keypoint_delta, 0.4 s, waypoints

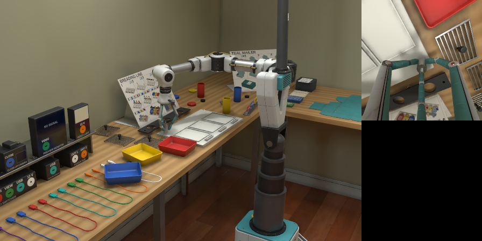R -78 897 2245, 0 100 0, -100 0 0, 20, tips 0 -16 198, 14 8 199, -15 8 199. Base. Camera 1794, 0 35 93, 100 0 0

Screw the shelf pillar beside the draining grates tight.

R499500500473499476529499520t500516495i478487491m523489491 B500500500
